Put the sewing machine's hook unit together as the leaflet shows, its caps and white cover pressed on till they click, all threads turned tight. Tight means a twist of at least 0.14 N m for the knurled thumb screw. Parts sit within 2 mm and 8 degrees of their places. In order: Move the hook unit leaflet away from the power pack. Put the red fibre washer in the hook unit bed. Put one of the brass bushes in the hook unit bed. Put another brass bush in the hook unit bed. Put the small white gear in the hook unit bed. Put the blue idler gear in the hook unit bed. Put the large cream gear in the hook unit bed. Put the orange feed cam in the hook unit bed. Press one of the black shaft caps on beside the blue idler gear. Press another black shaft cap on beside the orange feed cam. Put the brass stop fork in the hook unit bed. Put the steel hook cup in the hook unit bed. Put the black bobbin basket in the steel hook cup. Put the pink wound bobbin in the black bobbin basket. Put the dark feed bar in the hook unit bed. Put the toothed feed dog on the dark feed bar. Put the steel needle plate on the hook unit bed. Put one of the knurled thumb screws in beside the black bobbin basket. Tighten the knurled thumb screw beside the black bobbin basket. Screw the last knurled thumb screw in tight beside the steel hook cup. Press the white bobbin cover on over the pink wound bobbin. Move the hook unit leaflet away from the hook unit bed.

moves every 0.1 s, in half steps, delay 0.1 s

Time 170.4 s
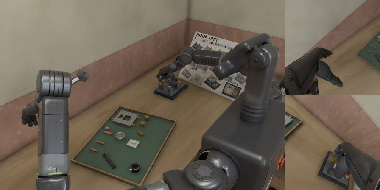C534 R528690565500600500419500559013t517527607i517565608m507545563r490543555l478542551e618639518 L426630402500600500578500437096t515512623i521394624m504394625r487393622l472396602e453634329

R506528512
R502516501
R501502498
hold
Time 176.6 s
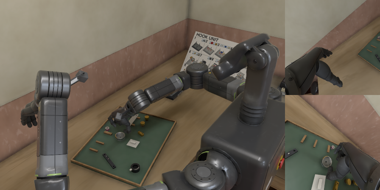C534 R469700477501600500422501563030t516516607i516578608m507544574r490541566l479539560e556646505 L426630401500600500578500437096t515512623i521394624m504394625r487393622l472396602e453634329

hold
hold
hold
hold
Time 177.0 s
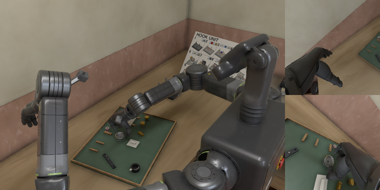C534 R469702477500600499422501563030t516516607i516578608m507544574r490541566l479539560e556646505 L426630401500600500578500437096t515512623i521394624m504394625r487393622l472396602e453634329

hold
hold
R503498503
hold
R503498503
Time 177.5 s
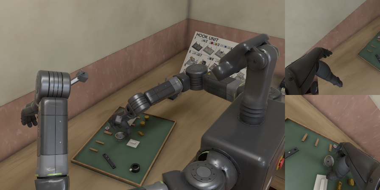C534 R469702477500600499422501563030t516516607i516578608m507544574r490541566l479539560e556646505 L426630401500600500578500437096t515512623i521394624m504394625r487393622l472396602e453634329

hold
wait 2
R503510500
R503520500
R503526500
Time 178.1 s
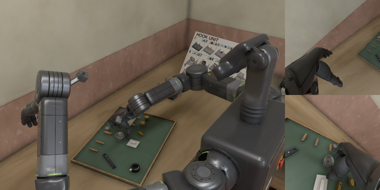C534 R470703477500600499422501563030t516516607i516578608m507544574r490541566l479539560e556647505 L426630401500600500578500437096t515512623i521394624m504394625r487393622l472396602e453634329

R503524500502500501500
R503522500
R503516500
R503508500
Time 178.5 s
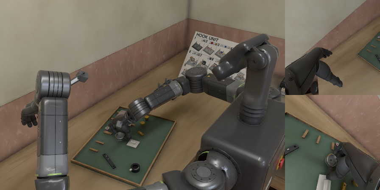C534 R470708477500600500422500563030t516516607i516578608m507544574r490541566l479539560e556650504 L426630401500600500578500437096t515512623i521394624m504394625r487393622l472396602e453634329

hold
hold
Rt500503499i500497500
Rt500505499i500495500
Rt501505500
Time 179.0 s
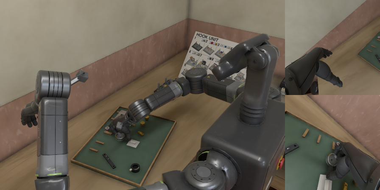C534 R470709477500600500422500563026t516518606i516575608m507544574r490541566l479539560e556650504 L426630401500600500578500437096t515512623i521394624m504394625r487393622l472396602e453634329

Rt500501500i500499500
Rt500503499i500497499m500500499r500500499l500501498
Rt501505499i501495498m500500497r500500497l500500497
Rl501500497
Rm500500497r500500497l501500497
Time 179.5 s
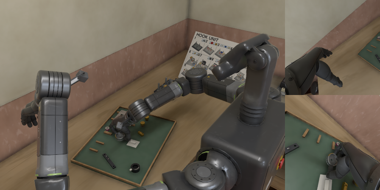C534 R470709477500600500422500563025t516519606i516574607m507544572r490541563l479539557e556650504 L426630401500600500578500437096t515512623i521394624m504394625r487393622l472396602e453634329

Rt500505499m500500497r500500497
Rm500500497r500500497l500500498
Rm500500497r500500497l500500498
hold
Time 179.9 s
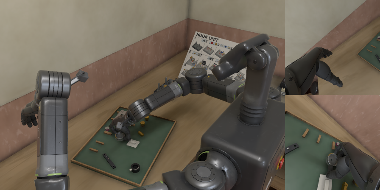C534 R470709477500600500422500563025t516519606i517574607m507544568r490540560l479539554e556650504 L426630401500600500578500437096t515512623i521394624m504394625r487393622l472396602e453634329

R503488500m500500497r500501497l500501498
R503468500
R506446508m500500497l500501498
R515428520r499501499e515458517
R530434542e536460529
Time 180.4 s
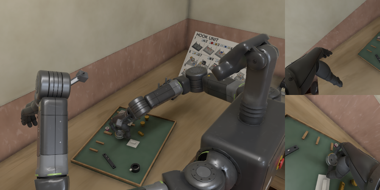C534 R470702478500600500422500563025t516519606i517574607m507544564r490541557l479540552e558646506 L426630401500600500578500437096t515512623i521394624m504394625r487393622l472396602e453634329

R548454568m500501499r499501499l500501499e561470539
R561478586e583488544
R565488594e588490541
R567492596e592492536
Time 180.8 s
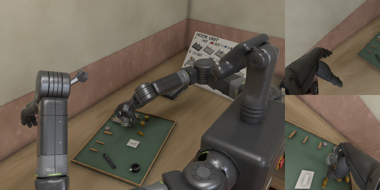C534 R479694491500600500422500563025t516519606i517574607m507545563r490542556l478541551e572642514 L426630401500600500578500437096t515512623i521394624m504394625r487393622l472396602e453634329

R565490597e591492530
R565488597e591490525
R567490596e586490518
R567490596e582492513
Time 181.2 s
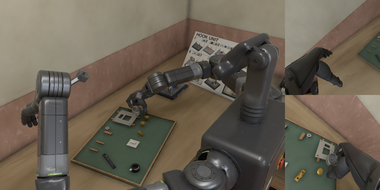C534 R491693510500600500422500563025t516519606i517574607m507545563r490542556l478542551e589640519 L426630401500600500578500437096t515512623i521394624m504394625r487393622l472396602e453634329

R565490597e581490509
R564490596
R565490597
R567490596
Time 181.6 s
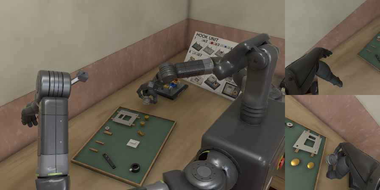C534 R504692529500600500422500563025t516519606i517574607m507545563r490542556l478542551e604639520 L426630401500600500578500437096t515512623i521394624m504394625r487393622l472396602e453634329

R567490596
R567488596
R567488596
R567488596e538492495
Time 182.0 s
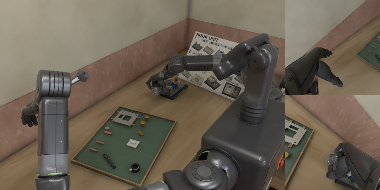C534 R515691545500600500422500563025t516519606i517574607m507545563r490542556l478542551e613639519 L426630402500600500578500437096t515512623i521394624m504394625r487393622l472396602e453634329

R565490594e529490496
R562492592
R557496582
R548510568
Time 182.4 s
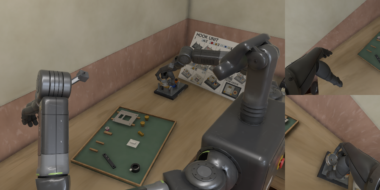C534 R529689566500600500422500563025t516519606i517574607m507545563r490542556l478542551e619637518 L426630402500600500578500437096t515512623i521394624m504394625r487393622l472396602e453634329

R533532545
R518546525
R506548508
R502532501
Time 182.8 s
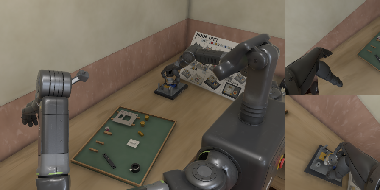C534 R535696575500600500422500563025t516519606i517574607m507545563r490542556l478542551e619640518 L426630402500600500578500437096t515512623i521394624m504394625r487393622l472396602e453634329

R501514496
hold
hold
hold
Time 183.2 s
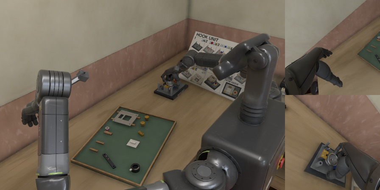C534 R534699575500600500422500563025t516519606i517574607m507545563r490542556l478542551e619641518 L426630402500600500578500437096t515512623i521394624m504394625r487393622l472396602e453634329

hold
hold
R500496497
R498494496
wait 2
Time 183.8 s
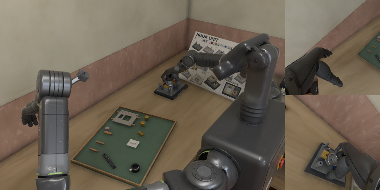C534 R534699575500600500422500563025t516519606i517574607m507545563r490542556l478542551e619641518 L426630402500600500578500437096t515512623i521394624m504394625r487393622l472396602e453634329

hold
R501498498
R501502498
R501506498
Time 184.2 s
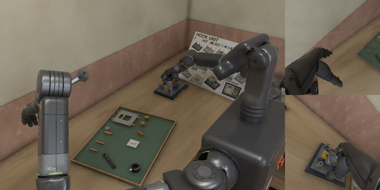C534 R534699575500600500422500563025t516519606i517574607m507545563r490542556l478542551e619641518 L426630402500600500578500437096t515512623i521394624m504394625r487393622l472396602e453634329

R500508497
R500506497
R501504498
Rt500503499i501496499r500501500
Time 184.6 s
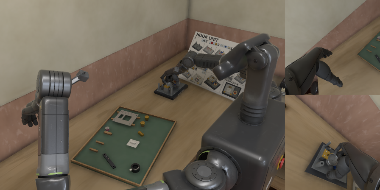C534 R534701575500600500422500563025t516519606i517574607m507545563r490542556l478542551e619642518 L426630402500600500578500437096t515512623i521394624m504394625r487393622l472396602e453634329

Rt500501500i500499500r500501500
Rt500499500i500501500r500499500
Ri500501500r500499500
Rt499498501i500502500
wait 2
Rt500499500m500499503r500499502l500499501
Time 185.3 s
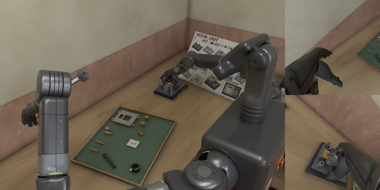C534 R534701575500600500422500563029t516517607i516577607m507545563r490542556l478541551e619642518 L426630402500600500578500437096t515512623i521394624m504394625r487393622l472396602e453634329

Rm500500506r500497503l500499503
Rm500500506r500499506l501497504
Rm500500506l501499505
Rm500499505r500500503
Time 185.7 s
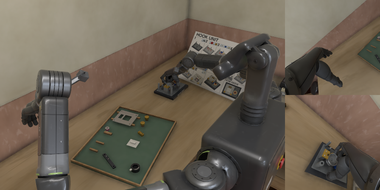C534 R534701575500600500422500563029t516516607i516577607m507544570r490540562l479539555e619642518 L426630402500600500578500437096t515512623i521394624m504394625r487393622l472396602e453634329

R501486498r500500502l501500503
R501466498m500500502r500500502l500500502
R499444489r500500502l500500502
R494430472r500500502l500500502
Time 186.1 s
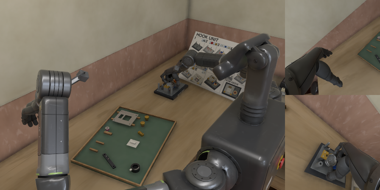C534 R534696574500600500422500563029t516516607i516577607m507544574r490540564l478539558e619640518 L426630402500600500578500437096t515512623i521394624m504394625r487393622l472396602e453634329

R485440446t501503499i500499500e515478497
R475464417t501505498i500496499m500500499r500501499l500500499e515482497
R468490397t500502499i499499500m499500500r500500501l501500500e513488497
R464502388t500503500i500497500m500500499r500500499l500500499
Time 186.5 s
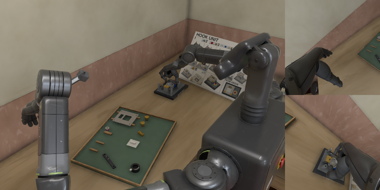C534 R530689560500600500422500563024t517520606i516575607m506544573r490540565l479539559e622637517 L426630402500600500578500437096t515512623i521394624m504394625r487393622l472396602e453634329

R464504386t500499501i500500501m500500501r500500501l500500501
R464504386
R464504386t500498500i500501500
R464504386
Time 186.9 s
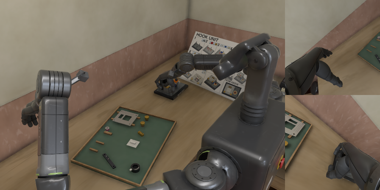C534 R523690538500600500422500563025t516519607i516575608m506544574r490540566l478539560e621638518 L426630402500600500578500437096t515512623i521394624m504394625r487393622l472396602e453634329

R464504386
R464504386e450502508
R464504386e444500509
R466504387
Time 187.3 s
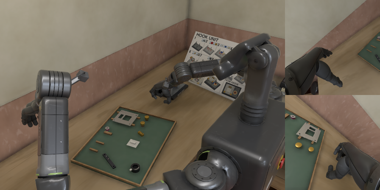C534 R515691516500600500422500563026t516519606i516575607m506544574r490540566l478539560e612638519 L426630402500600500578500437096t515512623i521394624m504394625r487393622l472396602e453634329

R466504387
R466504387
R464504386
R466504387e398506489
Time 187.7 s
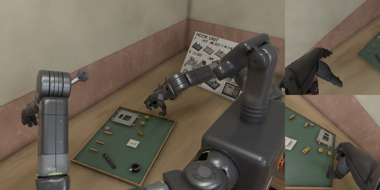C534 R508692495500600500422500563026t516519606i516575607m506544574r490540566l478539560e596641519 L426630401500600500578500437096t515512623i521394624m504394625r487393622l472396602e453634329

R466504387
R466504387
R466506387
R466504390e389512456
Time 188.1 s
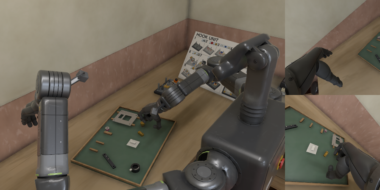C534 R501693472500600500422500563026t516519606i516575607m506544574r490540566l478539560e575643515 L426630401500600500578500437096t515512623i521394624m504394625r487393622l472396602e453634329

R466504387e388510447
R467504385e390512436
R467506385e394516427
R467504388e402516420
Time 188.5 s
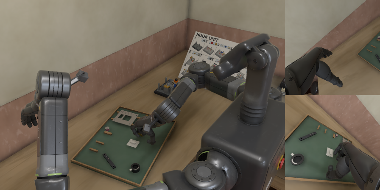C534 R495694453500600500422500563026t516519606i516575607m506544574r490540566l478539560e559645507 L426630401500600500578500437096t515512623i521394624m504394625r487393622l472396602e453634329

R470506398e415514421
R474510412e433514430
R482520434e453514444
R490530461
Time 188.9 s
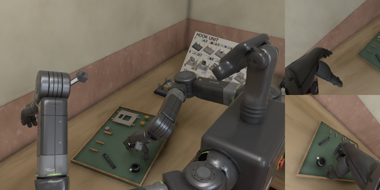C534 R488697432500600500422500563026t516519606i516575607m506544574r490540566l478539560e540649489 L426630401500600500578500437096t515512623i521394624m504394625r487393622l472396602e453634329

R497528485
hold
hold
hold
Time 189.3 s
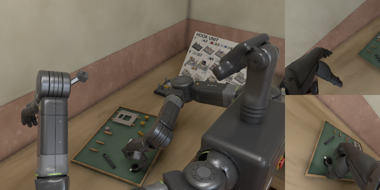C534 R488701430500600500422500563026t516519606i516575607m506544574r490540566l478539560e539651487 L426630401500600500578500437096t515512623i521394624m504394625r487393622l472396602e453634329

hold
hold
hold
R505500504
hold
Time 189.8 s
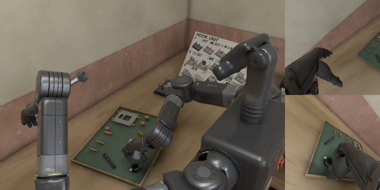C534 R488701431500600500422500563026t516519606i516575607m506544574r490540566l478539560e539651487 L426630401500600500578500437096t515512623i521394624m504394625r487393622l472396602e453634329

hold
hold
R503508500
R504520498
R504526498
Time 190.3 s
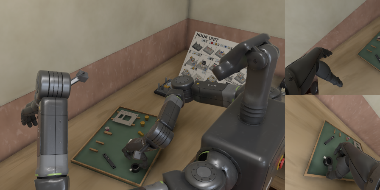C534 R488702431500600500422500563026t516519606i516575607m506544574r490540566l478539560e540652487 L426630401500600500578500437096t515512623i521394624m504394625r487393622l472396602e453634329

R504524498
R503520500
R503516500
hold
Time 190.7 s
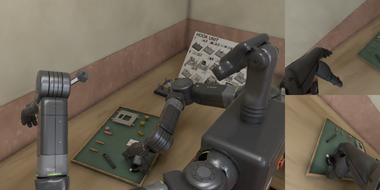C534 R488707430500600500422500563026t516519606i516575607m506544574r490540566l478539560e540654487 L426630401500600500578500437096t515512623i521394624m504394625r487393622l472396602e453634329

R503502503
hold
Rt500505500i500495500
R503498500
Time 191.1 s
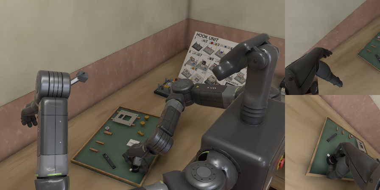C534 R488708431500600500422500563025t516519606i516575607m506544574r490540566l478539560e540655487 L426630401500600500578500437096t515512623i521394624m504394625r487393622l472396602e453634329

Ri501495500
Ri501495500
Rt500498500i500499500
Rt500500499i500497499m500500498r500500498l501500498
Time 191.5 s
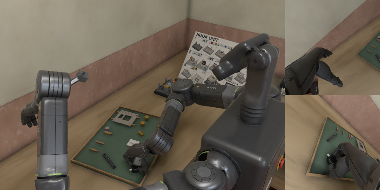C534 R488708431500600500422500563019t516522607i517569608m506544574r490540566l478539560e540655487 L426630401500600500578500437096t515512623i521394624m504394625r487393622l472396602e453634329

Rt500503499i500497498m500500497r500500497
Rt501505499i501495499m500500497r500500497l501500497
Rt501505499m500500497r500500497
Ri501495499m500500497r500500497l501500497
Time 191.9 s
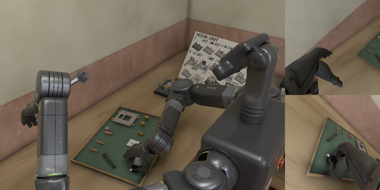C534 R488708431500600500422500563018t517523606i517569608m506544571r490540563l479539557e540655487 L426630401500600500578500437096t515512623i521394624m504394625r487393622l472396602e453634329

Rm500500497r500500497
Rm500500497r500500497l500500498
Ri501494498m500500497r500501497l500500498
R503496500
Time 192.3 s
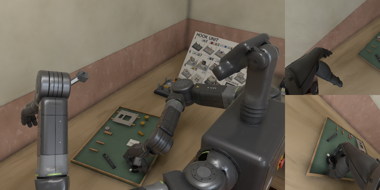C534 R488708431500600500422500563018t517523606i517569608m506544568r490540560l479539554e540655487 L426630401500600500578500437096t515512623i521394624m504394625r487393622l472396602e453634329

R503478500t499504499m500500497r500501498l500501498
R503458503
R508438519e505464519
R516434541m500501499r499501499l500501499e519458536
